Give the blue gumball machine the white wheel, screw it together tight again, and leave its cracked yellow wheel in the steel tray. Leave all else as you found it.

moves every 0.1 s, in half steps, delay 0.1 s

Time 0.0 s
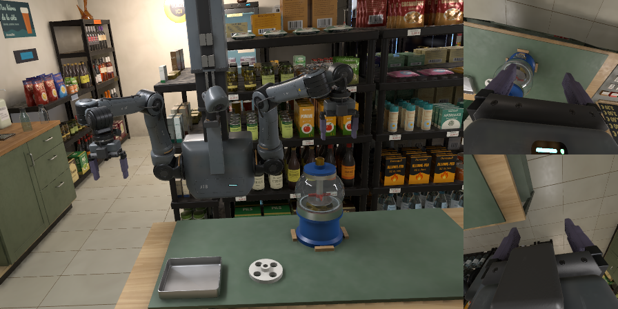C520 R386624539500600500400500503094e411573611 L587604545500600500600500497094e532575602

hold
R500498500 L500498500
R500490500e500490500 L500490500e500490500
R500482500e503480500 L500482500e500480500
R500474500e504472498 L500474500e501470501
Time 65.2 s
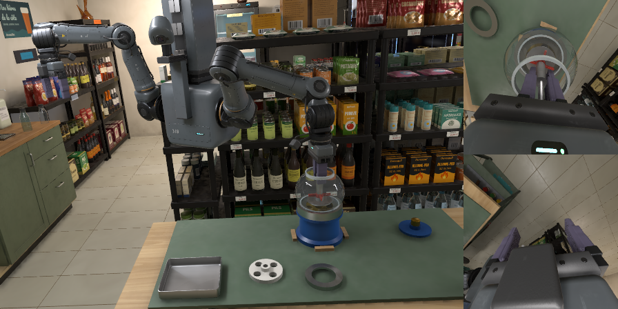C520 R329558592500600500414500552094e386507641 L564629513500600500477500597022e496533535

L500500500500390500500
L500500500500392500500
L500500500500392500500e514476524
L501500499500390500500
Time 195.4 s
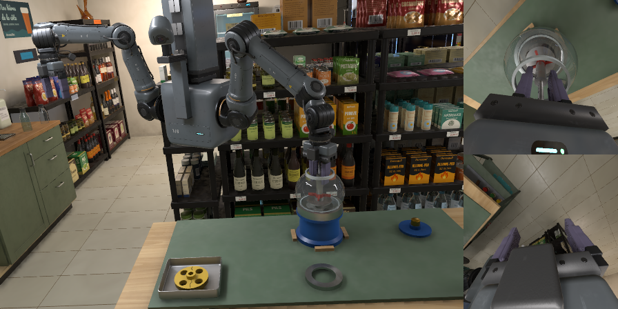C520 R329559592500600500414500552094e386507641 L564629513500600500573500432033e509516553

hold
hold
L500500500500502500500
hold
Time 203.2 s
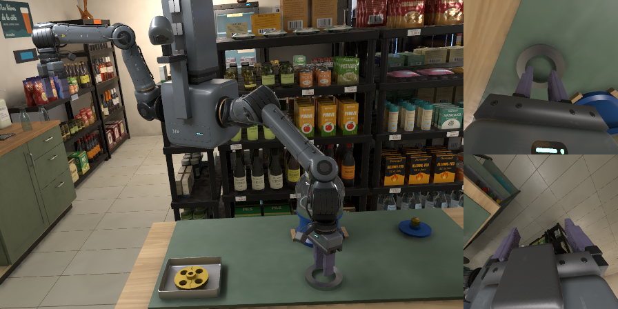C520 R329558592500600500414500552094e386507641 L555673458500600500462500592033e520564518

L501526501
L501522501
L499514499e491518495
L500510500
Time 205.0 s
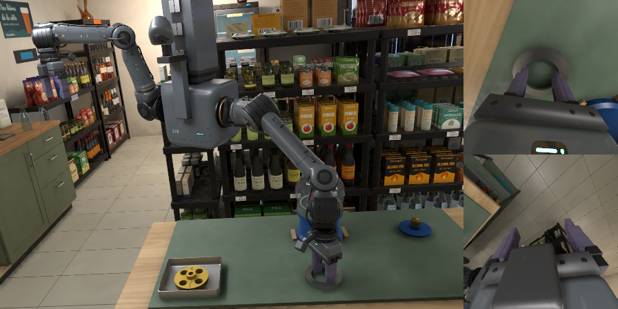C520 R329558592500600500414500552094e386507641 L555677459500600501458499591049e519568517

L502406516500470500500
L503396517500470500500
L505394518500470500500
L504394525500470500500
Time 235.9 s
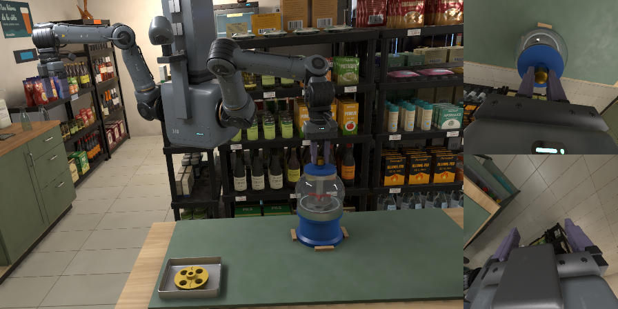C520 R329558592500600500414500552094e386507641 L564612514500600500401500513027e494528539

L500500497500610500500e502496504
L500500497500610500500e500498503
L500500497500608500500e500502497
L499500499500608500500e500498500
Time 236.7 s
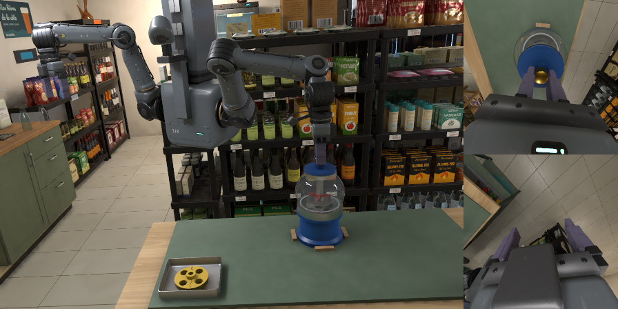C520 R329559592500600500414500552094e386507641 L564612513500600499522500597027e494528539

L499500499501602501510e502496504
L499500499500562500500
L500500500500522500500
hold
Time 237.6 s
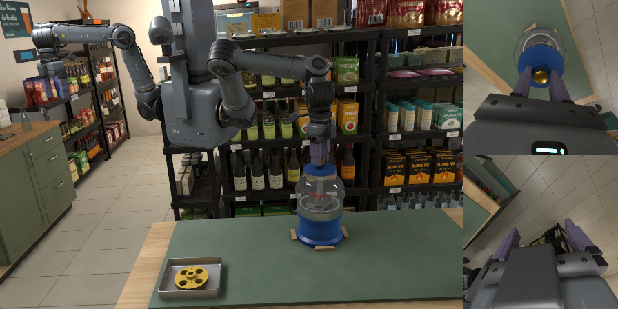C520 R329558592500600500414500552094e386507641 L564612513500600500555500584037e494527541

L500500500500390500500
L500500500500390500500e508476524
L500500500500390500500
L500500500500390500500
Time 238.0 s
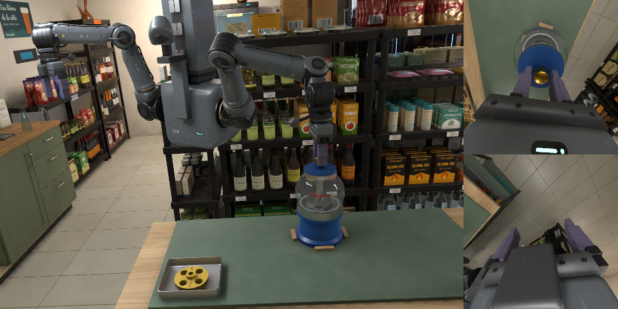C520 R329558592500600500414500552094e386507641 L564612513500600500485500599037e496523544

L500500500500390500500e509478528
L500498500500390497500
L499500499500392500500
L500500500500392500500e517480529
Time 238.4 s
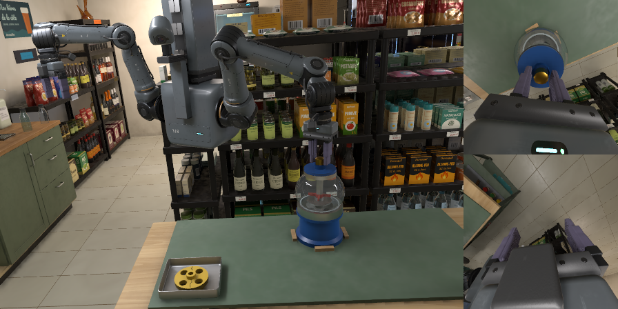C520 R329559592500600500414500552094e386507641 L564612513500600500416500555037e498519550

L501500501500390500500
L499500499499390499500
L500500500501390499500e515482528
L500498500500390500500e512488519
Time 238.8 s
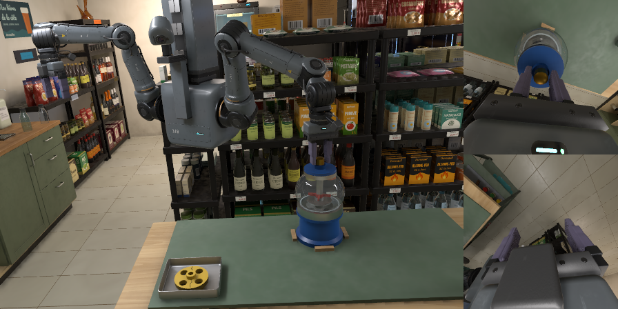C520 R329558592500600500414500552094e386507641 L564613513500600500406500465037e503514558

L500500500500392500500
L500500500500392500500e499500501
L500500500500390500500e493504493
L500500500500390500500e497500497
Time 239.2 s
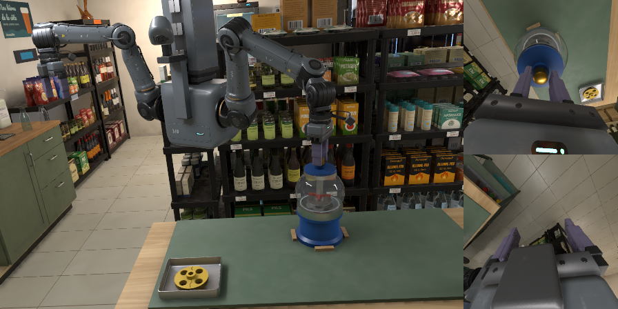C520 R329558592500600500414500552094e386507641 L564612513500600500454500411037e504513559

L500500500500390500500e499500499
L500500500501390499500e499500501
L500500500501390499500e499500501
L500500500500390500500e500500500
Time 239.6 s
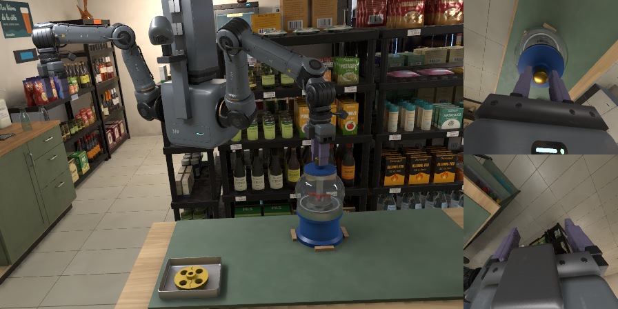C520 R329558592500600500414500552094e386507641 L564612513500600500545500411037e503513559

L500500500500398500480e501498501
L500500500500442500500
hold
L500500500500502500500
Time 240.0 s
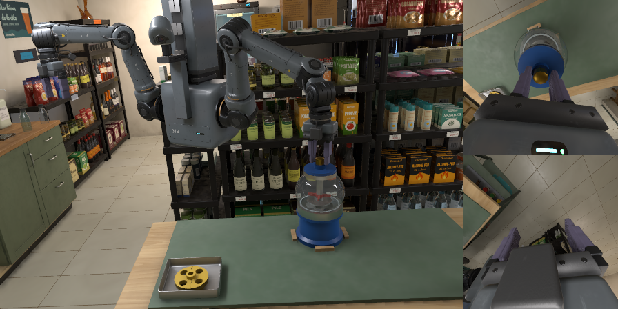C520 R329558592500600500414500552094e386507641 L564612513500600500586500449037e504513559

hold
hold
hold
hold
L500500500500546500500
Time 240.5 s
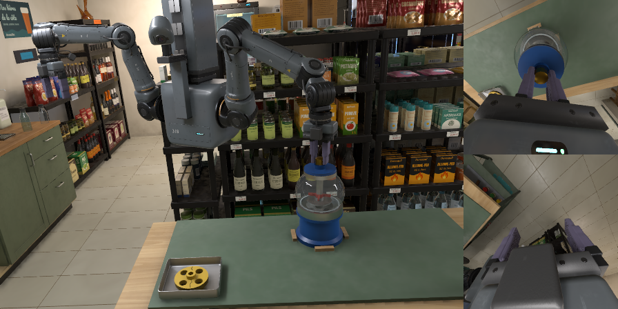C520 R329558592500600500414500552094e386507641 L564612513500600500585500448027e503513559

L500500500500592500500
L501500499500608500500
L501500499500610500500
L501500499500610500500
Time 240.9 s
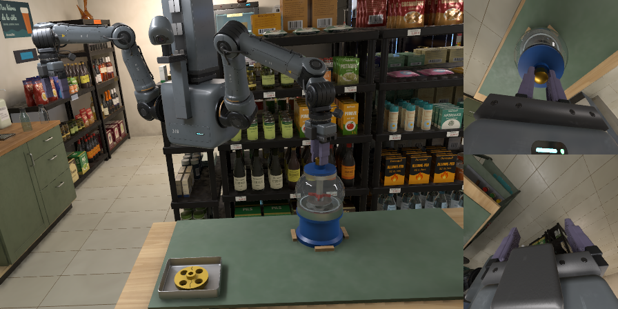C520 R329558592500600500414500552094e386507641 L564612513500600500526500403027e500517553

L501500499500608500500
L501500499500608500500
L501500499500610500500e486518476
L501500499500610500500
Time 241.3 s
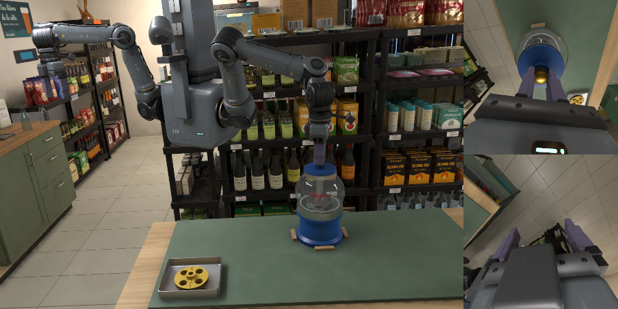C520 R329558592500600500414500552094e386507641 L564612513500600500455500411027e497520548

L501500499500610500500
L501500499500610500500
L501500499500610500500
L501500499500608500500e492520482
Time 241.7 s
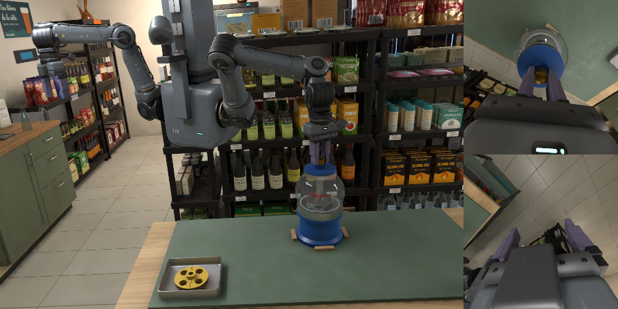C520 R329558592500600500414500552094e386507641 L564613513500600500401500484027e494527541

L500500497500608500500
L500500497500610500500e497508492
L500500497500610500500e501500499
L500500497499610501500e503496503
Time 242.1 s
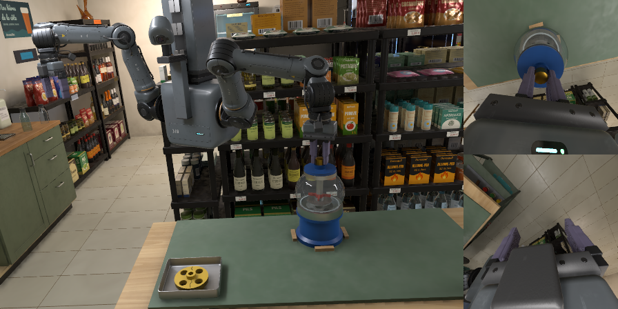C520 R329558592500600500414500552094e386507641 L564613513500600500416500554027e493529539

L499500499499608501500e503498503
L499500499501608501500e501502499
L499500499501610501500e503498500
L499500499501610501500
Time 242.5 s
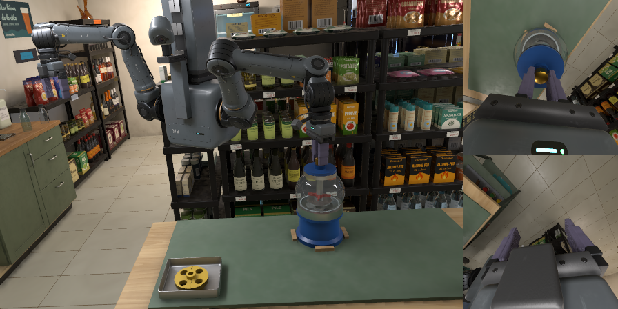C520 R329558592500600500414500552094e386507641 L564613513500600500493500600027e493529539

L499500499501610501500e503498503
L500500500501610501500e503498503
L500500500500602500510
L500500500500562500500
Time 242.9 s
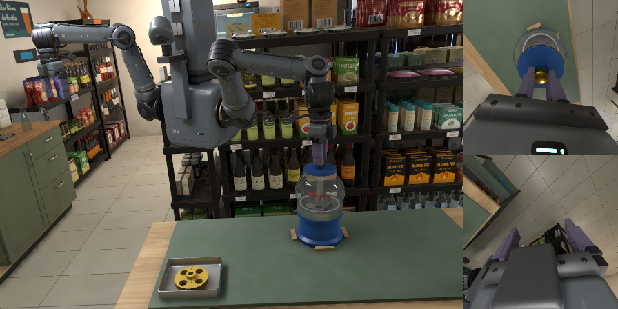C520 R329558592500600500414500552094e386507641 L564613513500600500561500579027e493529539

L499500499500522500500
hold
L500500500
hold
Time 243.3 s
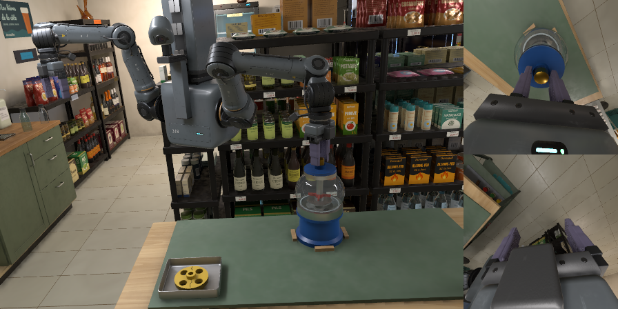C520 R329558592500600500414500552094e386507641 L564613513500600499575500567037e493531537

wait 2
L500500500500454500500e505486513
L500500500500406500500
L500500500500390500500
L500500500500390500500e508478521
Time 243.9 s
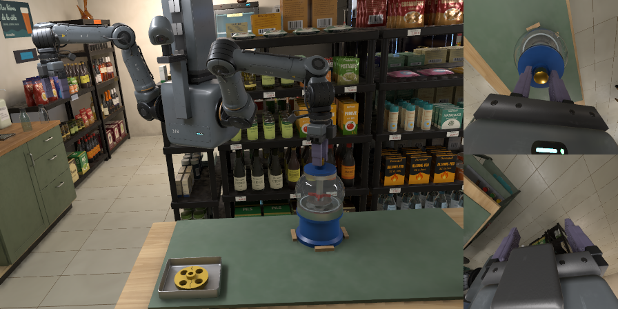C520 R329558592500600500414500552094e386507641 L564613513500600500547500588037e494528539

L500500500500390500500
L500500500500392500500
L500500500500392500500e511478527
L500500500500390500500
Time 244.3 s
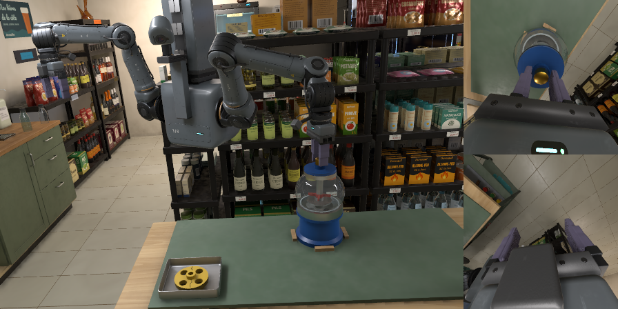C520 R329558592500600500414500552094e386507641 L564613513500600500467500594037e495524544

L500500500499390499500
L500498500499390499500e511478527
L500498500500390500500
L500500500500390500500
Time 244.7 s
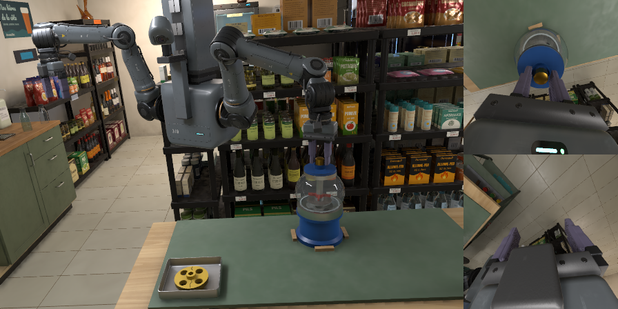C520 R329558592500600500414500552094e386507641 L564613513500600500404500528037e499518551

L500500500500390500500e515482528
L500500500500392500500
L500500500500392500500
L500500500501390499500
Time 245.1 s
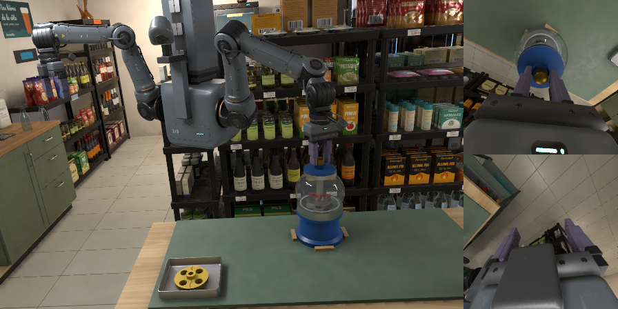C520 R329558592500600500414500552094e386507641 L564613513500600500414500448037e502514557

L500500500501390499500e507492512
L500500500499390499500e497500500
L499500499499390499500e499500499
L500500500500390500500e500500500
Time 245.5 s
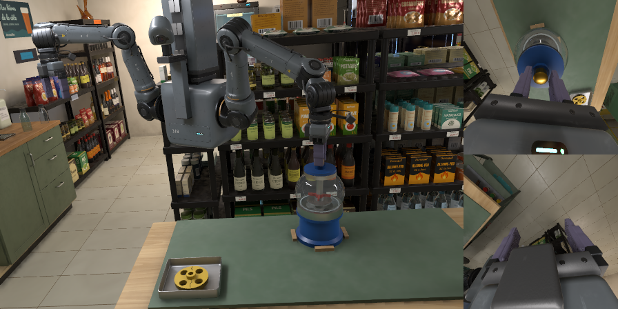C520 R329558592500600500414500552094e386507641 L564613513500600500471500404037e503513558

L500500500500390500500e501500499
L500500500500392500500e503500503
L500500500500392500500e500500500
L500500500500398500480
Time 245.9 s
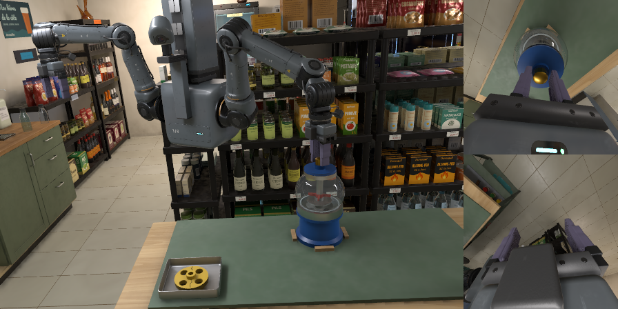C520 R329558592500600500414500552094e386507641 L564613513500600500552500414037e503513559

L500500500500440500500
L500500500500484500500
L500500500500502500500
hold
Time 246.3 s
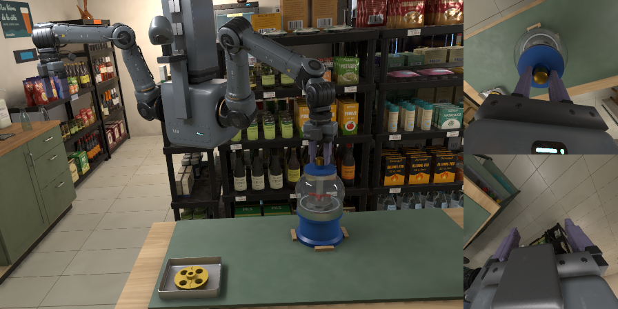C520 R329558592500600500414500552094e386507641 L564613513500600500585500447028e504513560

hold
hold
hold
L500500500500546500500
L500500500500592500500
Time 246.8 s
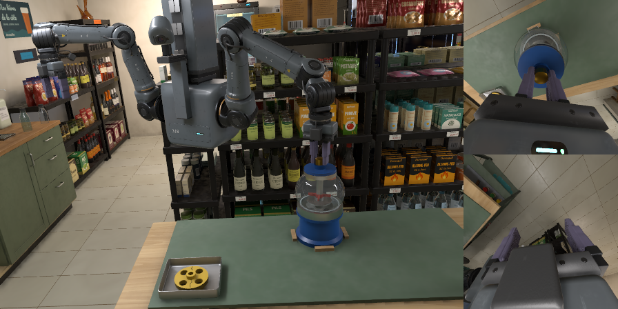C520 R329558592500600500414500552094e386507641 L564613513500600500576500435027e503513559

L500500500500608500500
L501500499500610500500
L501500499500610500500
L501500499500608500500
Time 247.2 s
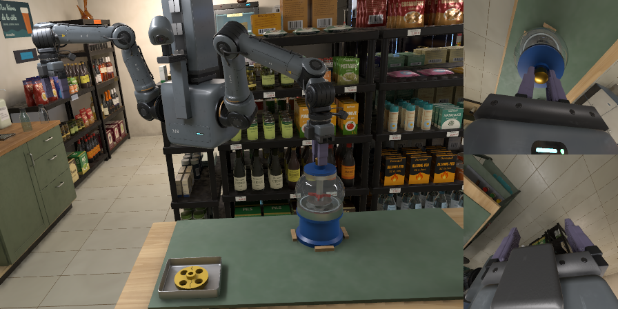C520 R329558592500600500414500552094e386507641 L564613513500600500503500400027e499517552

L501500499500610500500
L501500499500610500500
L501500499500610500500
L501500499500610500500
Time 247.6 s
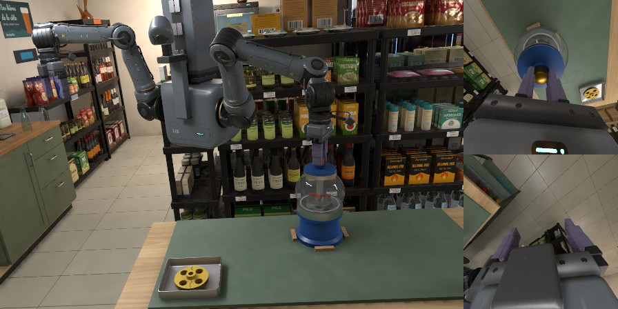C520 R329558592500600500414500552094e386507641 L564613513500600500436500423027e497521547

L501500499500608500500e489520479
L501500499500608500500
L501500499500610500500
L500500497500610500500
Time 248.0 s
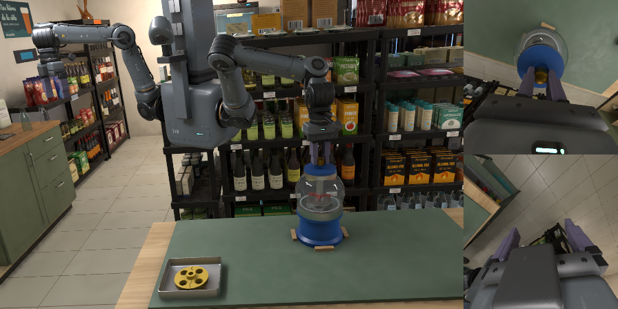C520 R329558592500600500414500552094e386507641 L564613514500600500400500496027e495526542

L500500497500610500500e495514487
L500500497500610500500e500498500
L500500497500610500500
L500500497500608500500e501498501
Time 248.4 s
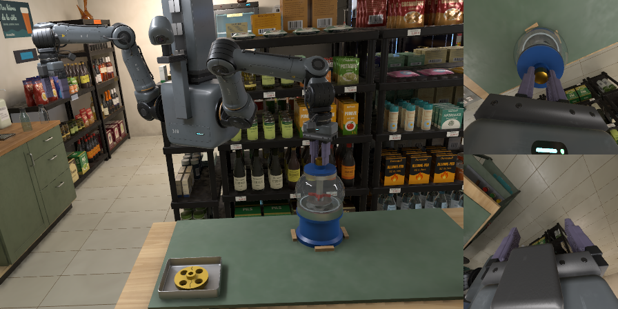C520 R329558592500600500414500552094e386507641 L564613513500600500438500578027e493529538

L499500499500608500500
L499500499501608501500e503498503
L499500499501594501500e504492507
L499500499499580501500
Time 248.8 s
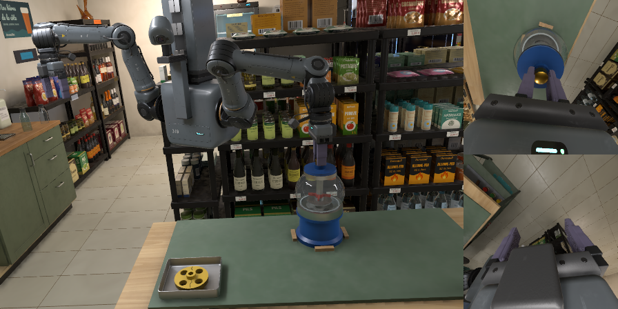C520 R329558592500600500414500552094e386507641 L564613513500600500503500600027e493529539

L500500500500576500500e501498501
L501500499500576500500e503494506
L499500499500574500500
L499500499500570500500
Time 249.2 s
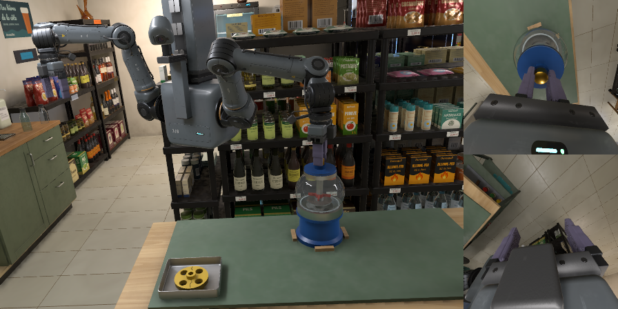C520 R329558592500600500414500552094e386507641 L564613513500600500556500583027e494528539

L500500500501546501500
L501500499501518501500
hold
hold
